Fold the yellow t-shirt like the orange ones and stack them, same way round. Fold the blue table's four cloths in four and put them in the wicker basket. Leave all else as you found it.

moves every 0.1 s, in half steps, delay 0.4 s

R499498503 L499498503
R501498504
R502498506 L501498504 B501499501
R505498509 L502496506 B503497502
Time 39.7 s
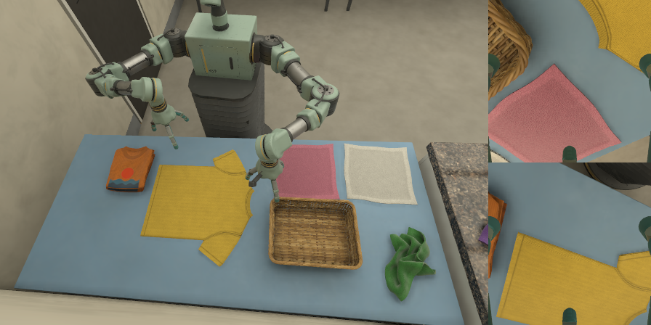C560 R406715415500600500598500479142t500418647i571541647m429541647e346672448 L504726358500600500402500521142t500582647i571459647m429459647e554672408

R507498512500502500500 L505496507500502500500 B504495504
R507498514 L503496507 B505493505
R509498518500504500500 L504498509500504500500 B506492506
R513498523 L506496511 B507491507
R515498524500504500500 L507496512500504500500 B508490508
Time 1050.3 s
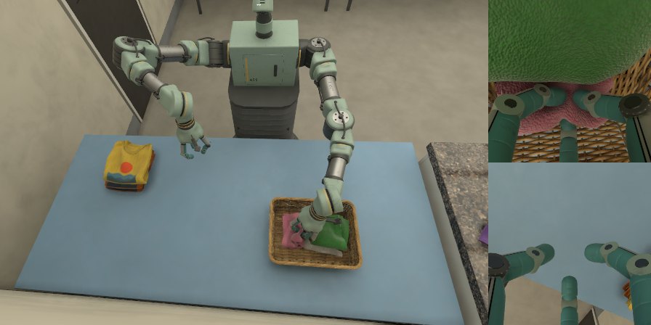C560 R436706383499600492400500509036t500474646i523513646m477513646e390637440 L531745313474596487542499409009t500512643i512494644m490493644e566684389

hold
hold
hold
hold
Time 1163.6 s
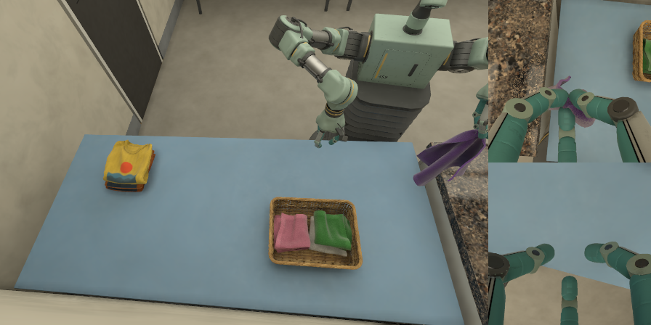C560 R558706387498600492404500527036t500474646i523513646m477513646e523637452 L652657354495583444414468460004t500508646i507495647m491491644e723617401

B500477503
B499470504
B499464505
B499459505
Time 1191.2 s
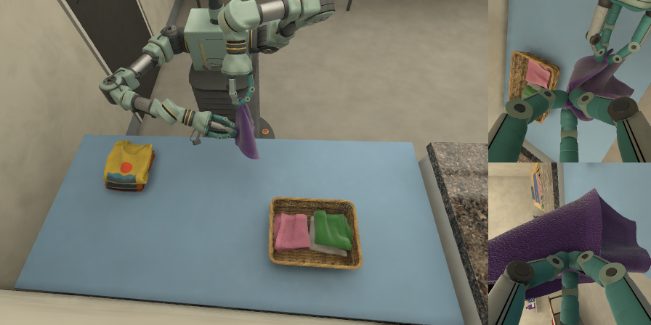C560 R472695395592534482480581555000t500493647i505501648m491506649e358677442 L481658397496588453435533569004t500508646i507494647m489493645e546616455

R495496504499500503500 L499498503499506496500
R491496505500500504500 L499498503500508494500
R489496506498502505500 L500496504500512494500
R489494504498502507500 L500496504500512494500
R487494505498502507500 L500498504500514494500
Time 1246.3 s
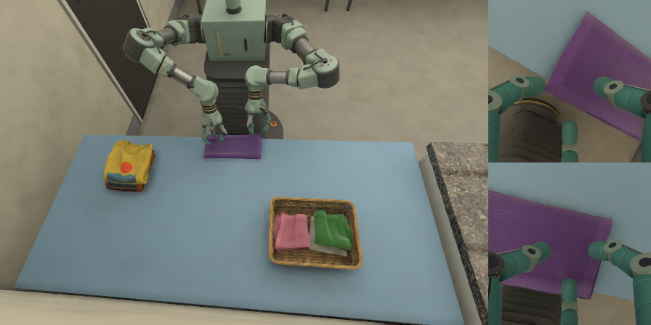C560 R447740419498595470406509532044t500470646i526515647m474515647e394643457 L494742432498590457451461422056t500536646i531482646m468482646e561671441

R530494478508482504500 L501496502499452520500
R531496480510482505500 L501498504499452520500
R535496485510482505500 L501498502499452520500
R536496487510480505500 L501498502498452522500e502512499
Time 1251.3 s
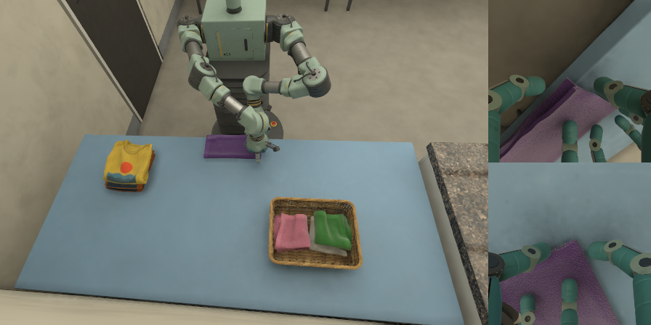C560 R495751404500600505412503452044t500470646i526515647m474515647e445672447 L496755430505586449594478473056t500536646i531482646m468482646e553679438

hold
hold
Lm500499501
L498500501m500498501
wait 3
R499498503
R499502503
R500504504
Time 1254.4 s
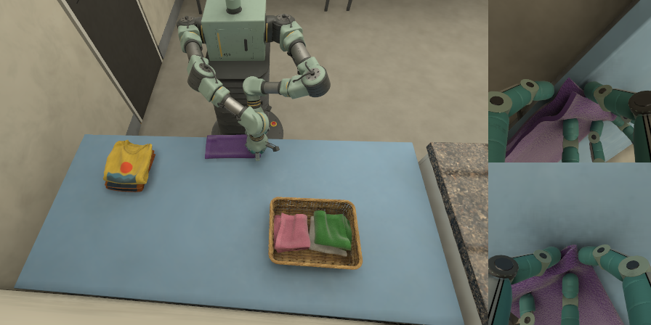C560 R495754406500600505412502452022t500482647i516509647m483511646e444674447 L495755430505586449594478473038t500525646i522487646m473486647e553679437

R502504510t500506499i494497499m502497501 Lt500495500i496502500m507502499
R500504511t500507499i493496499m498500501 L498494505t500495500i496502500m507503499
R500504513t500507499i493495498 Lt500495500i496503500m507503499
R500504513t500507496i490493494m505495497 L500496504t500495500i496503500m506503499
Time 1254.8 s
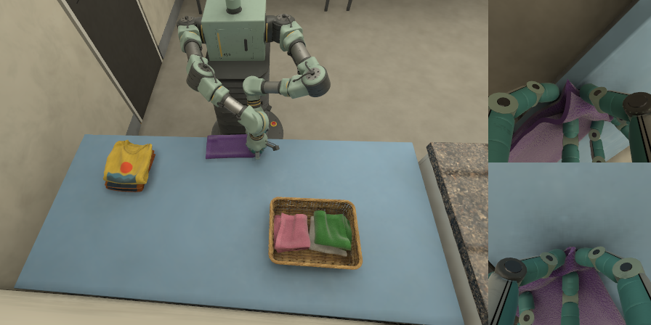C560 R495754407500600505412502452014t500487647i513507648m485510646e443673447 L495755430505586449594478473029t500520646i518490647m476488647e553678437

R499504513t500520488i475484481m521486487 L500496504t500495500i495503500m506502499
R498504511t500529479i463478466m533478474 L500494504t500495500i495503500m506502499
R500504511t500532476i461476461m535477469 Lt500494500i495503500m506502500
Lt500494499i494503499m506503499
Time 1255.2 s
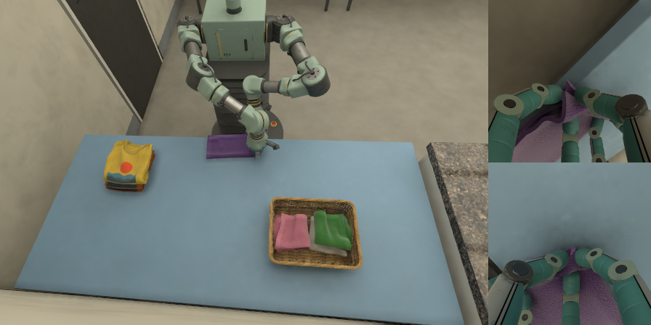C560 R495753408500600505412502452010t500491648i511507649m486510646e443672447 L495755431505586449594478473018t500514647i514492647m481490647e552678437

Ri462476462m533478470 Lt500493499i493504499m507503499
Lt500497498i497502498m508504498
L499498503m508504498
R498504505502500499500 Lt500489495i487508493m512507494
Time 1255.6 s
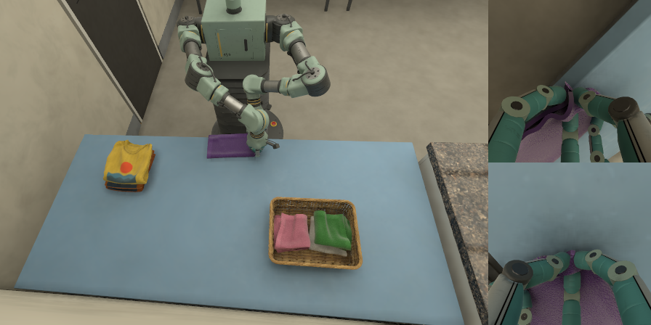C560 R495754409500600505412502452005t500493646i509507647m490509645e442672447 L495754431505586449594478473011t500510648i511494648m484491648e552678437

Lt500477487i473516481m526514482
Lt500467477i462522465m537521466
Lt500466474i460524460m539522462
Lt500467475m538522464
Li461525461
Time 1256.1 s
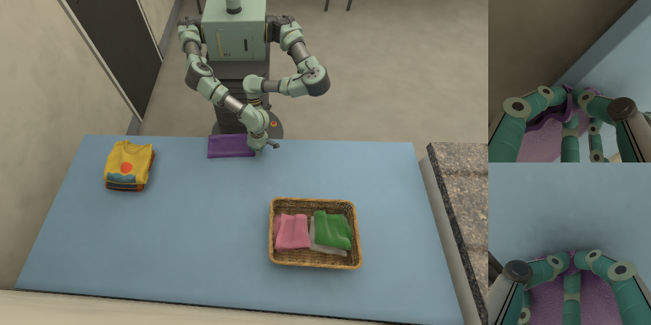C560 R495754409500600505412503452005t500493646i508507647m490509645e442672447 L495754431505586449594478473008t500509648i510494648m487493648e552677437

R500500500499500498500 L502496499502500499500
R504496499500500494500 L505492496504502499500
R509490495502500489500 L511484489507504497500
R512484493503500486500 L514478486509508496500
R512476493505500485500 L514472486509508496500
R514468497506500487500 L512466491509508496500
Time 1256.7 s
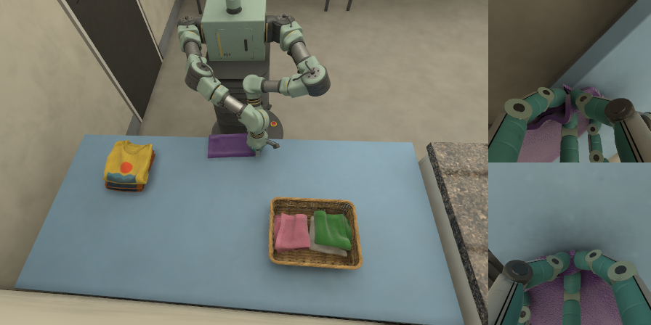C560 R495754409500600506412503452005t500493646i508507647m490509645e442672447 L496754431505586449594478473004t500507647i508493648m489493647e553677437

R510462498505500490500 L509462496509508495500e525466510
R509460501504500494500 L508458499509506495500e519462510
R505460502505500496500 L504460500509506495500
R503464503 L503464501507504495500
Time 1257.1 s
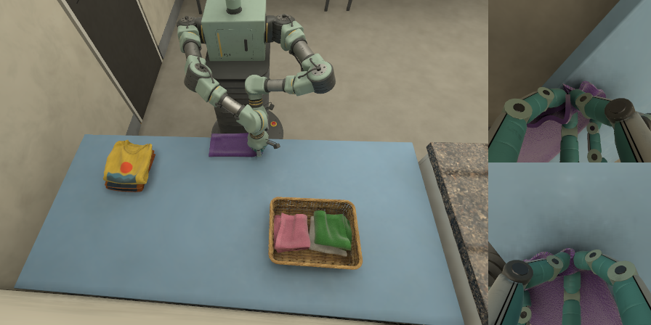C560 R498752408507599508413510452004t500493646i508507647m490509645e441673446 L498751429505588454592478469004t500507647i508493648m489493647e557675439

R501474504503498497500 L501474502505504496500
R499482503 L499482503
hold
R497496503500500500500 Lm537521464
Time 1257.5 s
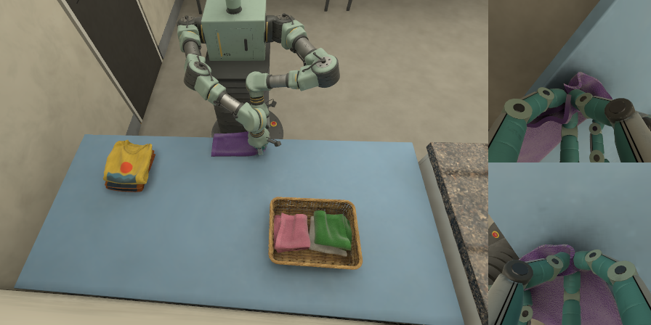C560 R499746408511599510413515453004t500493646i508507647m490509644e441671447 L499745428506590458591477464004t500507647i508493648m489494647e560670441

hold
L499498503
hold
hold
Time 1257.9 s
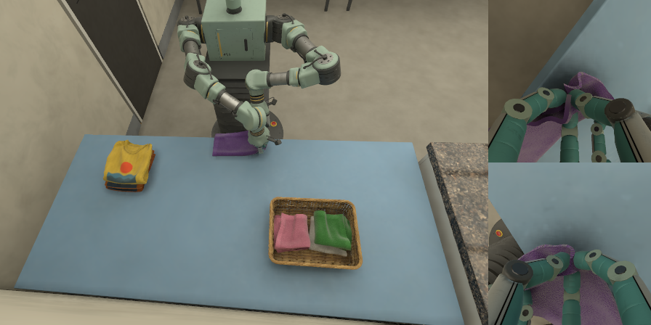C560 R500743408512599511414516452004t500493646i508507647m490509644e441670447 L500743428507591459590477463004t500507647i508493648m489494647e561667441

R495490504499500498500 L496492501501500497500
R491480504500500496500 L493484503502502495500
R484472504502502493500 L488474502503502490500
R481466505501502491500 L482468503504504488500
R474464505500502489500 L478466504505504485500
R471464507500500489500 L474464504507504485500
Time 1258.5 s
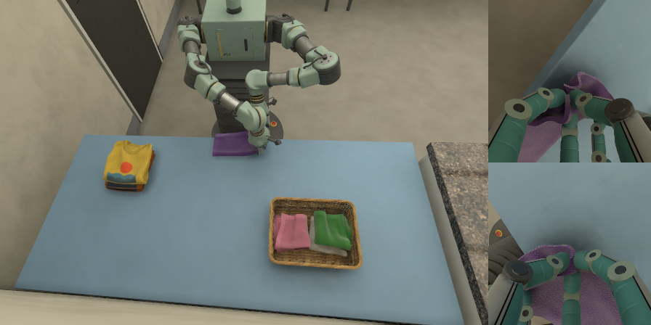C560 R500743408512599511414516452004t500493646i508507647m490509644e441670447 L500743429507591459590477463004t500507647i508493648m489494647e561667441

R465464504501500487500 L469466503507504485500
R462464506501500487500 L463466505506502483500
R455466506501502485500 L457468505503500484500
R450468508500502483500 L451468506500498483500
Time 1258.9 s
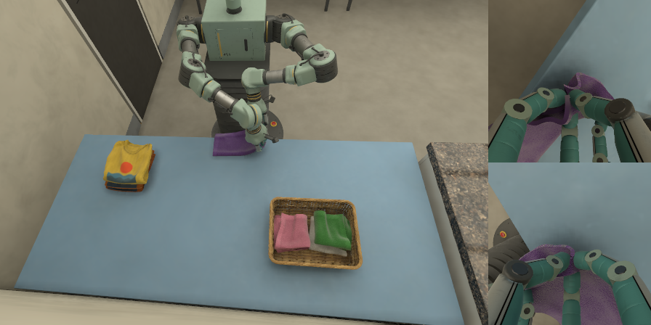C560 R498739408516598511414519453004t500493646i508507647m490509644e435667446 L498739429511591461588472461004t500506647i508492648m489494647e556663440

R445472508500502483500 L445472506498498484500
R441476507500502483500t500531477 L441476507498498484500
R443484507498500484500 L441484507498498484500
R443492508499500485500 L443492508499498485500
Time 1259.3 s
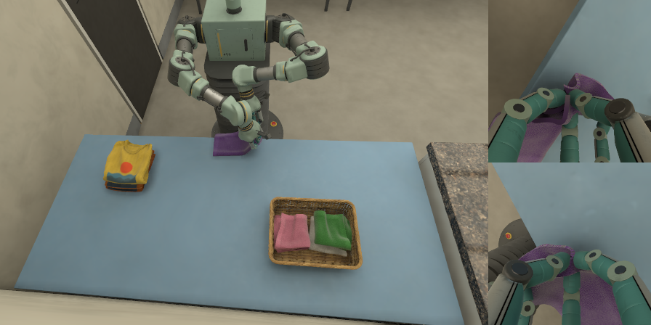C560 R492734408523597512415526453004t500493646i508507647m490508644e425664446 L493734429519591464584466458004t500506647i508492648m489494647e547657439

R447498507499500485500 L447498507499498485500
R450500508500500487500 L451502506500498487500
R453504507500502489500 L455504506498498490500
R458506507500500489500 L457506505499498492500
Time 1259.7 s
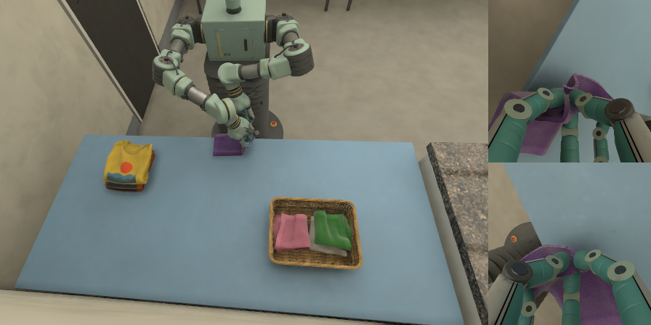C560 R484730409532594511418533454004t500493646i508507647m490508644e411663447 L484730430527589463581458460004t500506647i508492648m489494647e532653439

R463508505 L463506505499498492500
R472506504500500494500 L470506505
R482504504 L482504504499500496500
hold
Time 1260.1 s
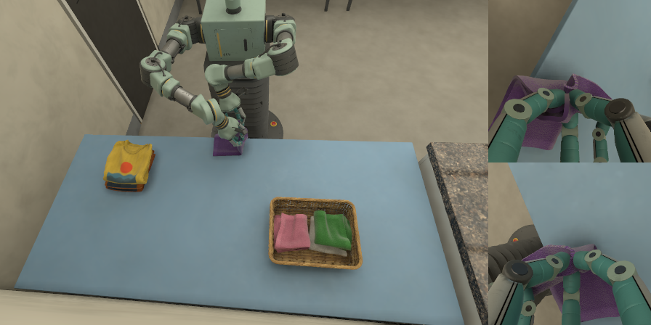C560 R476730410539592510420539454004t500493646i508506647m490508644e399664448 L476730430534586464578452461004t500506647i508492648m489494647e519652440

R499500503499500498500 L499500503
hold
R501498502
hold
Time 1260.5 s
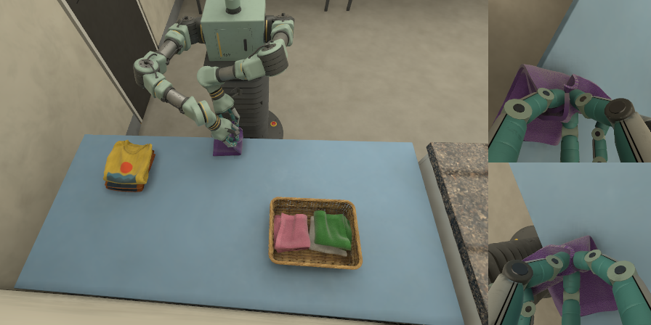C560 R470731410542590510422542454004t500493646i508506647m490508644e393667450 L471731431538585464577449461004t500506647i508492648m489494647e512653441

hold
hold
R505498502 L505496502
hold
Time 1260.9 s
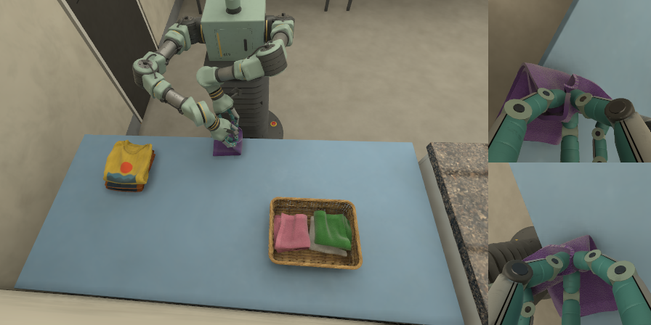C560 R470732410543590510422542454004t500493646i508506647m490508644e392667450 L470732431538585463577449462004t500506647i508492648m489494647e511654441

hold
hold
hold
R494500502 L500502500499500498500
R488506502 L500506500
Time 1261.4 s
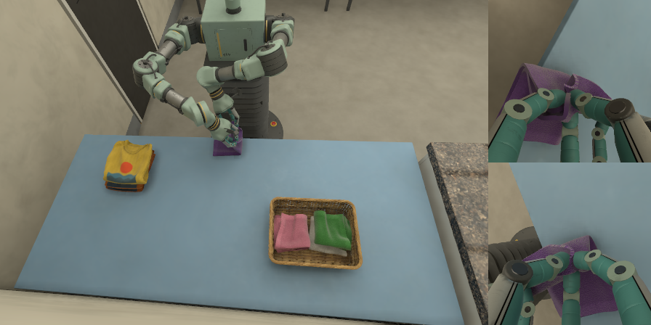C560 R470732410543590510422543454004t500493646i508506647m490508644e392667450 L471732431538585463577449462004t500506647i508492648m489494647e511654441

R482512503 L499512498
R476518505 L499518498
R474520504 L497522499
R472522506 L494524500
R472522506499500498500 L490524502501500497500
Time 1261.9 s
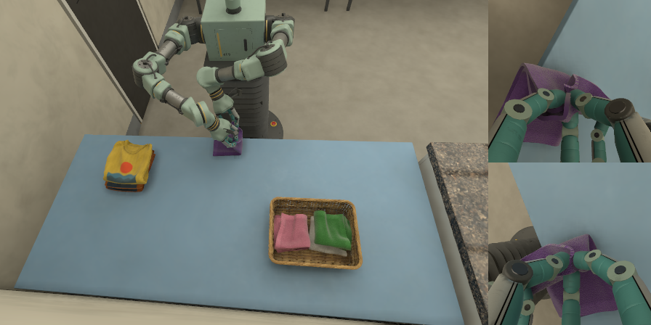C560 R469732410543590510422542454004t500493646i508506647m490508644e392667450 L471732431539584463576448462004t500506647i508492648m489494647e511654441

R474524505 L488522502
R477522507 L486520503
R482518504499500498500 L486516503499498498500
R489510504 L491512504
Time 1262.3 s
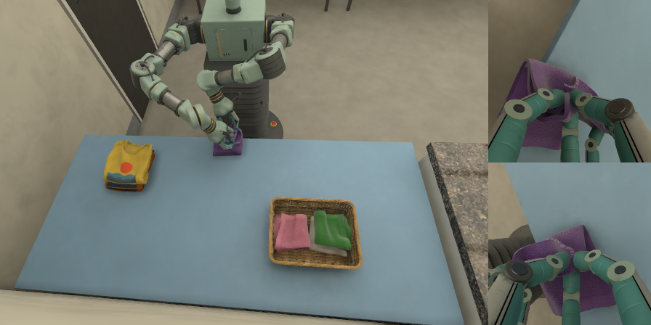C560 R465736411543590510422543454004t500493646i508506647m490508644e389669451 L470736430539584463576448462004t500506647i508492648m489494647e510656440

L496504501
hold
hold
hold
